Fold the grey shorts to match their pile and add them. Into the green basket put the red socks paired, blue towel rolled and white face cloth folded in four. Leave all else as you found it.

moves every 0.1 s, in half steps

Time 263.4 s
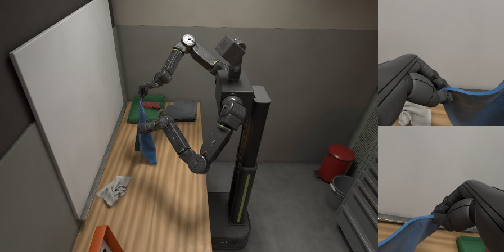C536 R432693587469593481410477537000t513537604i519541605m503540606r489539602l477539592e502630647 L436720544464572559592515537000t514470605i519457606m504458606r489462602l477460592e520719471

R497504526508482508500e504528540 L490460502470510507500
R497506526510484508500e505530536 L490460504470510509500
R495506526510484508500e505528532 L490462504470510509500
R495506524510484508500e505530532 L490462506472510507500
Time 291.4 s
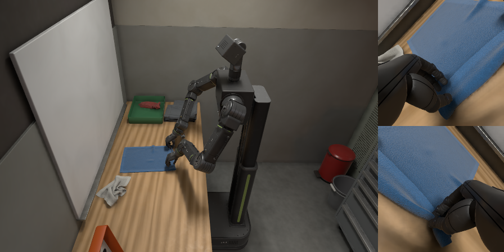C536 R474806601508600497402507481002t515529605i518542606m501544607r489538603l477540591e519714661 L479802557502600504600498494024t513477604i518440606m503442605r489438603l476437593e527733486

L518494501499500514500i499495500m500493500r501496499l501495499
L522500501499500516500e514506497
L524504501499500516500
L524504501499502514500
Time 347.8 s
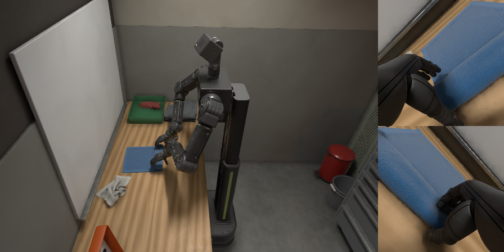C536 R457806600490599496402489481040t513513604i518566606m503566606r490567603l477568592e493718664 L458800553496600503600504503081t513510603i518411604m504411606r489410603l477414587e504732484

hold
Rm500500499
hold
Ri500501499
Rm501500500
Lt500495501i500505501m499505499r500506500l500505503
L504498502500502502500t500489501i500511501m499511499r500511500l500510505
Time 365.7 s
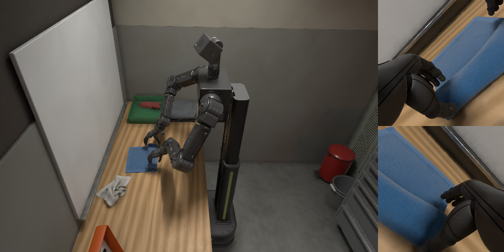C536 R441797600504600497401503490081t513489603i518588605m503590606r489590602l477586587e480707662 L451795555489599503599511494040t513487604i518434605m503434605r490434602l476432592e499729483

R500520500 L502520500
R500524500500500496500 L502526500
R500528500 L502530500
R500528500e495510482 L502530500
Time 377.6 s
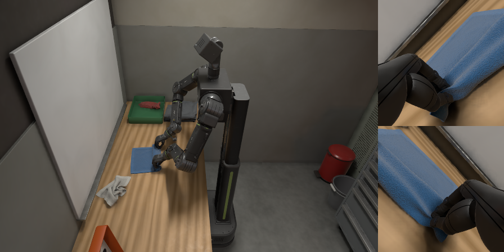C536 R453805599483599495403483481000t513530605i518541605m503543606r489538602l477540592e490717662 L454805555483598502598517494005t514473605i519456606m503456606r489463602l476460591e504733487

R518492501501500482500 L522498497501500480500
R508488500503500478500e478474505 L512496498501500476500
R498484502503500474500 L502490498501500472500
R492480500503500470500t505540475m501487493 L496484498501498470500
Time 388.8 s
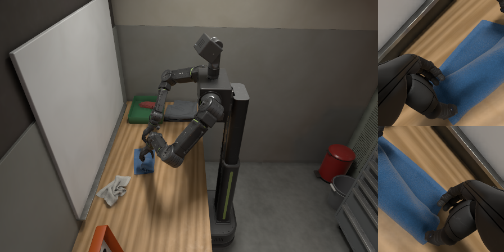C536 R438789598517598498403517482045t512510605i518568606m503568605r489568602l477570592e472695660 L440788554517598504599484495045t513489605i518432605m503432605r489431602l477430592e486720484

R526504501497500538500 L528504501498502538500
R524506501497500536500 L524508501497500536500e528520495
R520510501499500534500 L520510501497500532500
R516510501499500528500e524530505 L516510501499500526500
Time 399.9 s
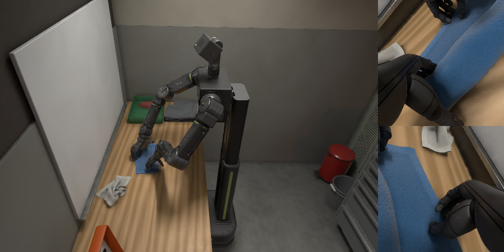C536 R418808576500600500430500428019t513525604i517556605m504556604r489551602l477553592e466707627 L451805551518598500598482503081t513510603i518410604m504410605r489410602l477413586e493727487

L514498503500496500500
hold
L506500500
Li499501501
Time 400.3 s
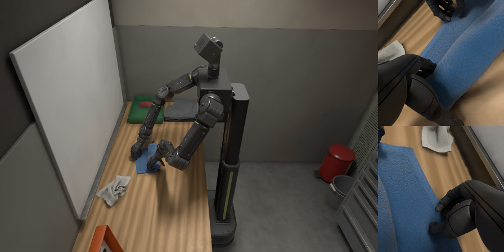C536 R418808576500600500430500428019t513525604i517556605m504556604r489551602l477553592e466707627 L453805551518598500598482505081t513510603i518410604m504410605r489410602l477413586e494728487

hold
hold
hold
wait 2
R502484502500502500500 L494492502500500502500
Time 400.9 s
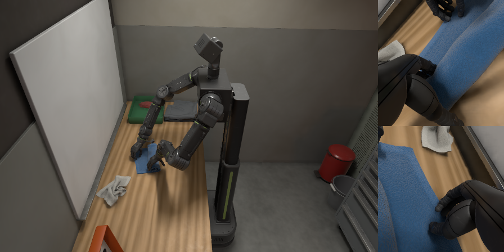C536 R418808576500600500430500428019t513525604i517556605m504556604r489551602l477553592e466707627 L453805551518598500598482505081t513510603i517411604m503410605r489410602l477413586e494728487

R502468502 L490486502500500504500
R502448506500508502500l500499500 L486476501500502510500
R508438510500512502500t500494500i501504501m499505501r500509500l500509500 L490468502499502514500
R519436523498520504500l500509500e495460570 L496460504501504518500
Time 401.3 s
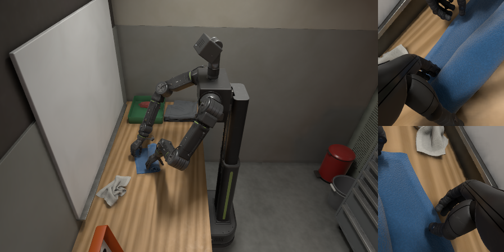C536 R418802577499600500428500431022t513522605i517557605m504557605r489553602l477555592e464702633 L451802551514599500599486504081t513510603i517411604m503410605r489410602l477413586e493727486

R533438533498526506500i500503500r500508500l500508500 L502456506501504520500
R546446544498530510500m500501500 L504456506501504522500
R556456550498532510500 L506462508499504524500
R560472550498532512500 L506472508499504524500e504500496
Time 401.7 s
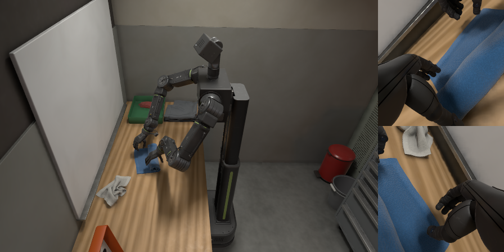C536 R424792584495600500418495443030t513518604i517560605m503561605r489561602l477563592e467699648 L450795552501600500600499502081t513510603i517411604m503410605r489410602l477413586e495727484

R560486548497532514500 L508482506499502524500
R562498544495532518500 L510488504499502524500
R566504543495532520500e556540548 L512492502499500522500
R567506539495530518500 L514494503499500522500
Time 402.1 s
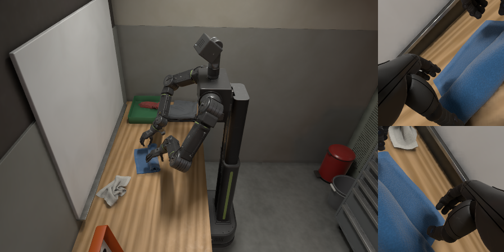C536 R434790591485599499409486460030t513518604i517560605m503561605r489561602l477563592e477704659 L451793553487599499599513501081t513510603i517411604m503410605r489410602l477413586e497727483

R565506535495526516500 L514496503501500520500
R555508528495522514500 L512498502501500516500
R543506520498516510500 L510498502502500512500
R526504513500510506500 L506498500500500508500e514508503
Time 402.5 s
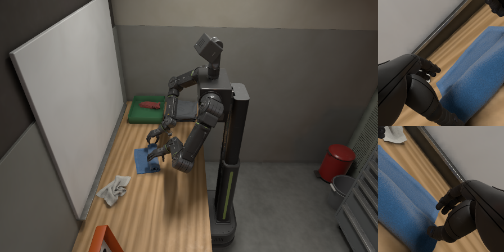C536 R443791597477597499406478473030t513518604i517560605m503561605r489561602l477563592e484709664 L453792554478597500597522501081t513510603i517411604m503410605r489410602l477413586e499729484

R514502505
hold
L502500500
hold
hold
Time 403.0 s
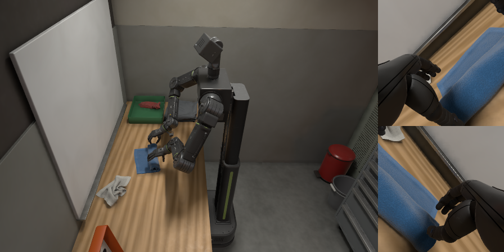C536 R444792597476597500406477475030t513518604i517560605m503561605r489561602l477563592e485710664 L453792554476597500597524501081t513510603i517411604m503410605r489410602l477413586e501730484

hold
hold
R500498498
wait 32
R502502500498498502500t500496500i500505500m500504500r500504500l500504500 L502502500t500490502i500507501m500505500r500505500l500504502
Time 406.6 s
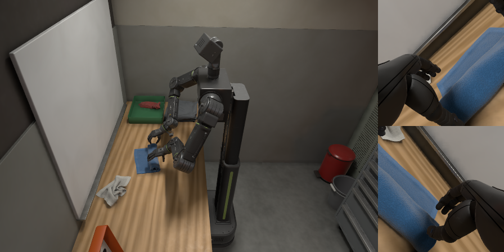C536 R444792597476597500406477475030t513518604i517560605m503561605r489561602l477563592e485710664 L453792554476597500597524501081t513510603i517412604m504410605r489410602l477413586e501730484

R504506500t500491500i500509500m500509500r500509500l500508500 L502506500500498500500t500484502i500512501m500510500r500511500l500508504e512510504
R504510500496496500500l500508500 L502510502500496500500t500484501i501514501m500512500r500513500l500510505e518514509
R506514500494494500500 L502512502500494500500t500489500i501511500m500512500r500513500l500510503e522518511
R506514500494494500500 L504514504t500497500i500504500m500511500r500506500l500504501e521516515
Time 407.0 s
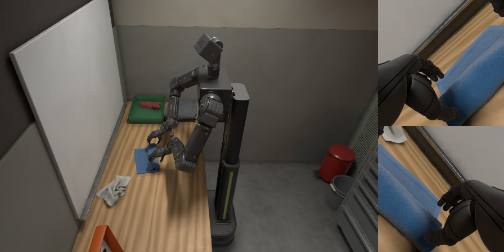C536 R444794597476597497407476473047t513510604i517569605m503569605r489570602l477572592e485711664 L453794554476597499597524503054t513493605i518428606m504425605r489426602l477426592e503732485

R506516500494494500500 L504514504502494500500t500497500i500504500m500505500r500506500l500503500e521516515
R504514500494494500500 L502514502i500499500m500499500r500503500e521514515
R504514500496494500500 L504514502502496500500t500490500i500504500m500500499e520514513
R504510498496494500500 L502510502500496502500t500499500i500501500m500503500
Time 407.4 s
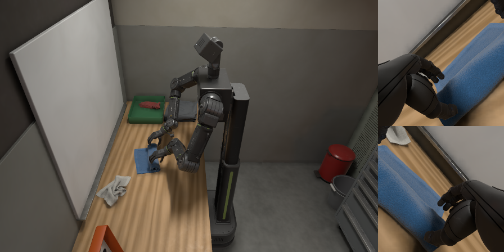C536 R445796597476597493408475470047t513509604i517569605m503570605r489570602l477572592e487711665 L453796555476597499597524506046t513487605i518430606m504428605r489430602l477428592e507734487

R504508500 L502508502t500493500i500504500
R502504500 Lt500504500i500500499
hold
Li500499500
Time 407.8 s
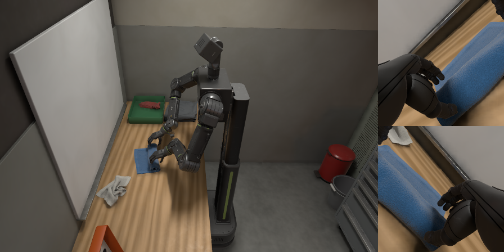C536 R445797597476597492408475469047t513509604i517569605m503570605r489570602l477572592e487712665 L453797555475597499597525507047t513490605i518431605m504431605r489430602l477428592e507735488

hold
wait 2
R502506498 L502506498
R502512498 L504512498
R502522498 L504522500
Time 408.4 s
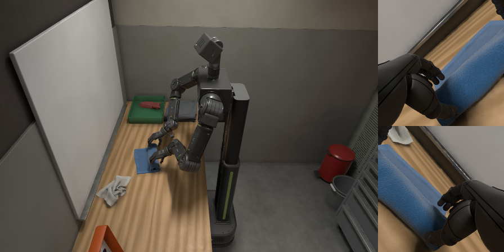C536 R445799597477597492408475470047t513509604i517569605m503570605r489570602l477572592e487713664 L453799555475597499597525507048t513491605i518431605m504431605r489430602l477428592e508735489

R502528500 L504528500500500502500
R504530498500500502500 L504530500
R504528500 L504528500
R502522500e501512486 L504522500
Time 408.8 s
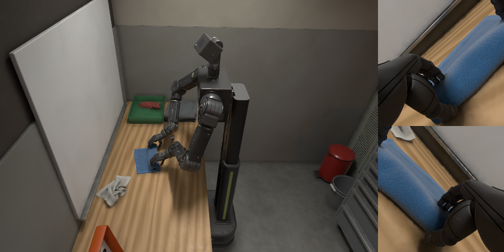C536 R445804597476597492408474470047t513509604i517569605m503570605r489570602l477572592e488716662 L453804555475597499596525507048t513491605i518431605m504431605r489430602l477428592e509737491

R502516500e498508490 L504518500
R502510498e496504492
hold
hold
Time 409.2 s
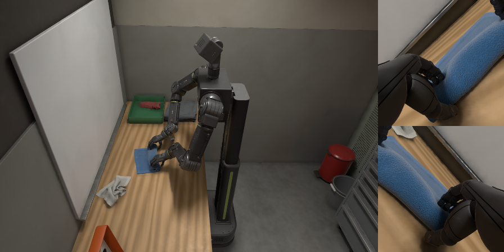C536 R445805597476597492408474470048t513509604i517569605m503570605r489570602l477572592e488717661 L454805555475597499596525507048t513491605i518431605m504431605r489430602l477428592e509737492

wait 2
L500500498
R502500500 L500502498
R502502500
L500502500
R500502498 L500504500
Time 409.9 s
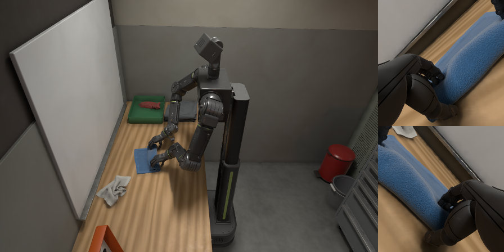C536 R445806597476597492408474470048t513509604i517569605m503570605r489570602l477572592e488717661 L453806555475597499596525507048t513491605i518431605m504431605r489430602l477428592e509737492

hold
R500502498 L500504498m500499500
Ri500501500 Li500499500
hold
hold
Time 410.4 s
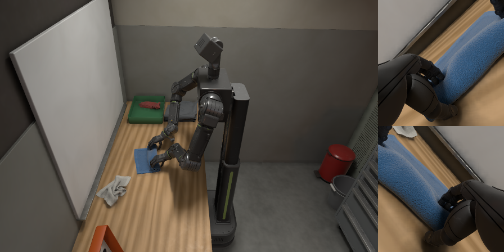C536 R445806597476597492408474470048t513509604i517570605m503570605r489570602l477572592e488717660 L453806555474597499596526507048t513491605i518430605m504430605r489430602l477428592e509737492

hold
Rt500503500i500497500m500497500r500497500l500498500 Lt500498500i500503500m500503500r500503500l500503500
R498500500t500505500i500495500m500495500r500495500l500496500 L500500500t500496500i500505500m500505500r500505500l500506500
R496500498t500505500i500495500m500495500r500495500l500496500 L496500498i500505500m500505500r500505500
R494500498t500505500i500495500m500495500r500495500l500496500 L496500498t500496500i500505500m500505500r500505500l500505500
R494498498t500504500i500495500m500495500r500494500l500496500 L494502498t500496500i500505500m500505500r500505500l500506500
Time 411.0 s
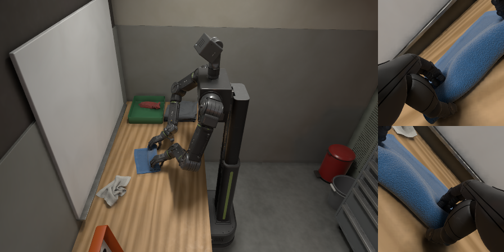C536 R444806597476597492408474470038t513514604i517565605m503564605r489564603l477567592e488717660 L453806555474597499596526507040t513487605i518435605m504435605r489435602l477434592e509737492

R494498498t500504500i500496500m500495500r500494500l500496500 L494504498t500496500i500505500m500505500r500505500
R494498498t500504500i500496500m500494500r500494500l500496500 L494504498t500495500i500505500m500505500r500505500l500505500
R494500498t500504500i500496500m500494500r500494500l500496500 L494504498t500495500i500505500m500505500r500505500l500505500
R494500498t500504500i500496500m500494500r500494500l500496500 L494502498t500495500i500505500m500505500r500505500l500505500
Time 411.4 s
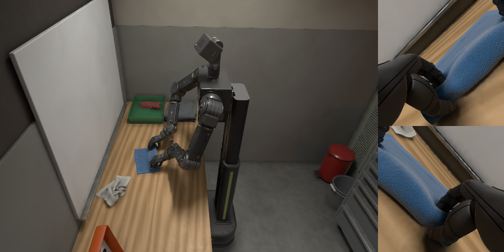C536 R443806596476597492408474470028t513518605i517560605m503558606r489557603l477562592e487717660 L451807555474597499596526507030t513482605i518440605m504440605r489440602l477441592e508737493

R494500498t500505500i500496500m500494499r500494499l500496500 L494502498t500494500i500506500m500505500r500505500l500505500
R494500498t500505500i500496500m500494499r500493499l500495500 L496502498t500494500i500506500m500505500r500505500l500505500
R494500500t500506499i500496500m500494499r500494500l500495500 L496502498t499493500i500506500m500505500r500505500l500505500
R494500500t499506500i500496500m500494500r500495500l500494500 L496504498t499492499i500507499m500506499r500505500l500505500
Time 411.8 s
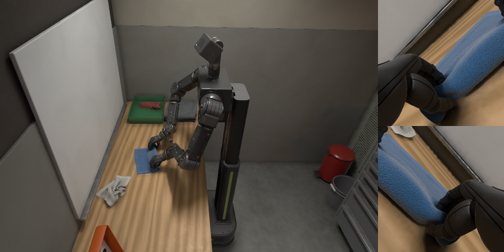C536 R442806596476597492408474469021t513521605i517555605m503553605r489550602l477556592e487717659 L450806555474597499596526507022t513479606i518445606m504445606r489445602l477447592e508737493

R494500500t499506500i500495500m500494500r500494500l500494500 L494504496t499491499i500507500m500506500r500506500l500505500
R494500500t499505500i500495500m500494500r500493499l500494500 L494502496t499496499i499507500m500506500r500506500l500505500
R494502500t499507499i500495500m500493499r501493499l500494500 L494502496i499502499m500506499r500507499l500505500
R494502500t499503499i500494500m500492499r501493499l500494500 Lm500507499r500507499l501505500
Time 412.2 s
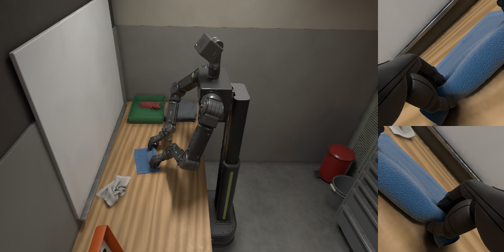C536 R441806596476597491408474469014t514523605i517551606m503549607r489545603l476548592e487717659 L449806555474597499596526507019t513480606i518449606m504449606r489451603l476454592e507737493

R496502500i500493499m500492498r501493499l500494500 L496504496m500507499r500507499l501505500
Ri500492499m501497498l501494500 Lt499493499i500501500m500502499r501505499l500504500
R500502502500500500500i500492499l501495500 L500504498t501478494i500509498m500505497r501502499l500498500
Lt503463485i499516494m500509495
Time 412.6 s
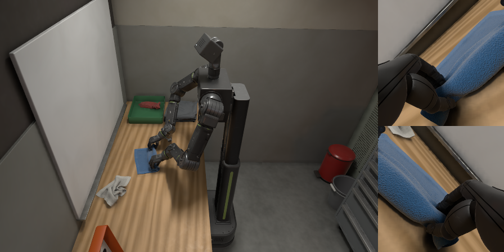C536 R440806596476597491408474469013t514521605i518547607m503546606r489541603l477541592e486717659 L448806554474597499596526507016t514478606i517449605m504451606r489455603l477458592e507737493

Ri500495499m500498499r500498499 Lt505456476i499522490m501512494r500502499
Rt500521494i499489496m500494498 L502502498t504461477m501513494l500499500
Rt502536485i498481491m500490495
Rt504544476i497476487m501487493 Li499522490r500503500l500501500
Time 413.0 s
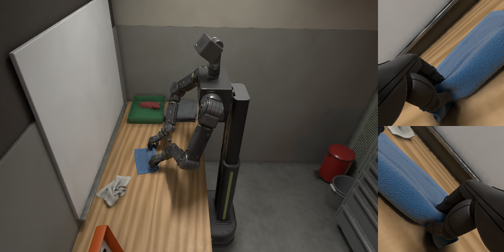C536 R440806596476597491408474469009t514523605i518544606m503545606r489541603l477540592e486717659 L448806554474597499596526507008t514471604i517450605m504451606r489454603l477455592e507737493

Rr501497499 Lt504463478m500514494r501504499
Ri498476487 Ll500502500
Ri497475487m503487494 Lt504462477i498523489r501508497
Rt504541477 Lm500515493r501507497
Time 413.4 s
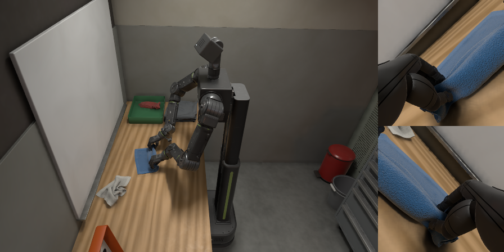C536 R440806596476597491408474469006t514526604i518545606m502545605r489541603l477540592e486717659 L448806554474597499596526507008t515471604i518451605m504451606r489455603l477457592e507737493

Ri497474486m502486493 Lr501507497
R502502500500500500500t504541477
hold
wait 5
R508500502502500494500 L508502500500500494500
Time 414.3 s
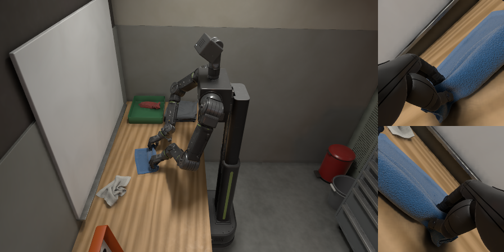C536 R440806596475597491408474469006t515526604i519545606m505545606r489541603l477540592e486717659 L448806554474597499596526507008t516471604i518451605m508452606r489457602l477457592e507737493

R514498505502500488500 L514500503502500488500
R520494507505500480500 L520496503505500480500
R520492507505500474500 L522492503505500474500
R518488505505500470500 L518488503505500470500
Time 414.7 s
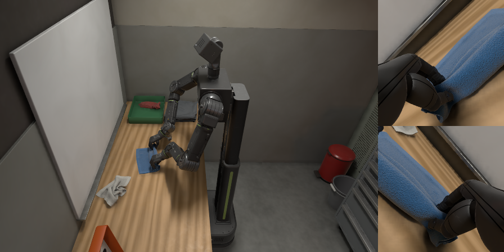C536 R442805597484599493406483469006t515526604i519545606m505545606r489541603l477540592e485714660 L451805555483599500598517507008t516472604i518451605m508452606r489457602l477457592e507736491

R514488503505500468500 L514488503505500468500
R508488502507500468500 L508488502507500468500
R506488500507500468500 L506488500507500468500r501505498
R502488500507500468500e453454480 L502488500507500468500
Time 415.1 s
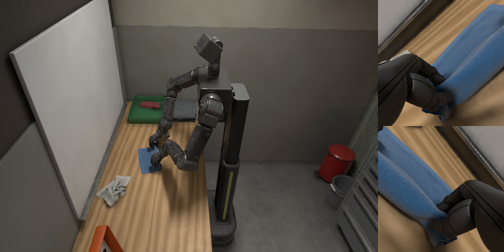C536 R444803597502600497405501469006t515526604i518545606m505544606r489540603l477540592e480708660 L453803555501600504600499507007t516472604i518452605m508453605r490458602l477457592e504734489

R500488498507500468500 L498488498505500468500
R494488500507500468500 L496490498505500468500
R492490500507500468500e457458468 L494492498505500468500l500501500
R492492500507500468500e467470471 L492492498507498468500t503460476
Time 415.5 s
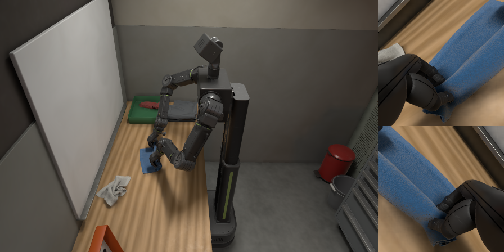C536 R444802597520598501407520469006t515526604i518545606m505544606r489540603l477540592e472701656 L453802555519598507598480507007t516473605i518453605m508453605r490459602l476457592e500732488

R492492498507500468500e471476469 L490492498507500468500
R490494498505500468500e475484469 L490494498507500468500t503459476
R488496498505500468500e479490467 L488496498505500468500
R486498497505500468500e483500465 L488500496505500468500
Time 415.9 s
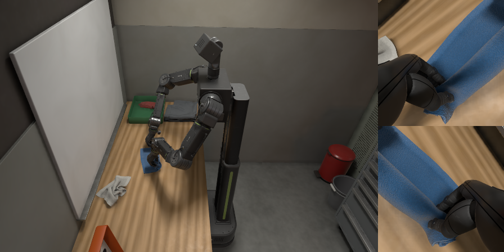C536 R443801597538592504412537470006t515526605i518545606m505544606r489540603l477540592e468698651 L451801555537592511592462506007t516473605i518454605m507454605r490459602l476458592e496730489

R486500495507500468500e486506461 L484500495505500468500
R484502495507500468500e488512455 L482504495507500468500
R482504495507500468500 L480504495507500468500
R480506493505500468500 L480506493507500468500
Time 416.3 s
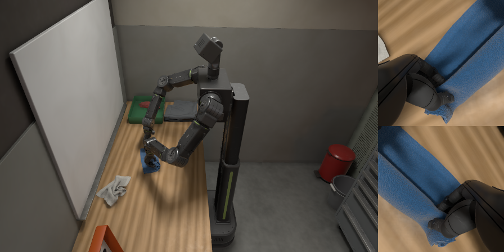C536 R440801597554584508421554472006t515526605i518545606m505544606r489540603l477540592e466699644 L449801555553583514584445504007t516474605i518454604m507454605r490460601l476458592e491728493

R480508493505500468500 L478508493505500470500
R478510493505500470500 L478510493505500472500
R478512495505500472500 L476512495505500474500
R482512495505500478500 L480512495505500478500
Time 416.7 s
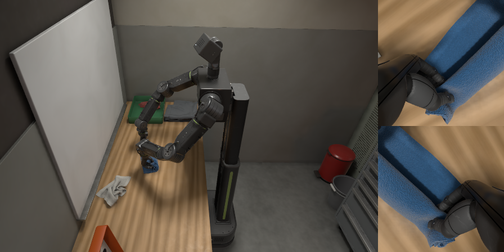C536 R436802596568573510431568474006t516526605i518545606m505544606r489539603l477540592e466705634 L445803554567572517573432502007t516474605i518455604m507454605r490460601l476458592e486726500

R488510496503500484500 L486510497503500484500
L492506498500500490500
hold
hold
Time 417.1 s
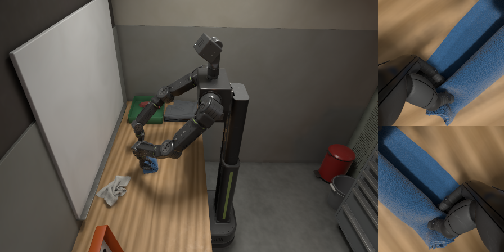C536 R435804595573567511436573475006t516526605i518545606m505544606r489539603l477540592e468709626 L443804553572567518568426501007t516474605i518455604m507455605r490460601l476458592e483725505

hold
hold
R504498500500500498500
hold
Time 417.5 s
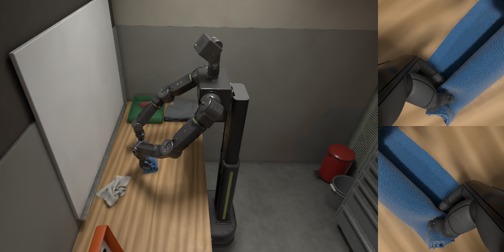C536 R435804595573567511437573475006t516526605i518545606m505544606r489539603l477540592e468710625 L443804553572567518568426501007t516474605i518455604m507455605r490460601l476458592e483725505

hold
R498498500 L498498498
R494498498 L494498498500500502500
R490498498 L490498498
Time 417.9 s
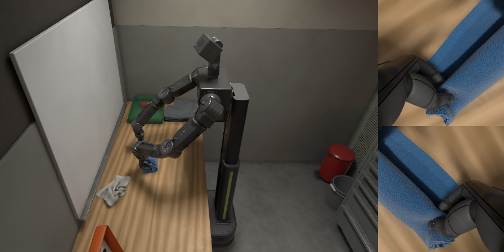C536 R434804595574567511437573475006t516526605i518545606m505544606r489539603l477540592e468710624 L442804553572567518568427502007t516474605i518455604m507455605r490460601l476458592e483725505

R490498498 L488498496
R490498496500500502500 L488498496502500502500
R490498496 L488498496
L494498498500500502500
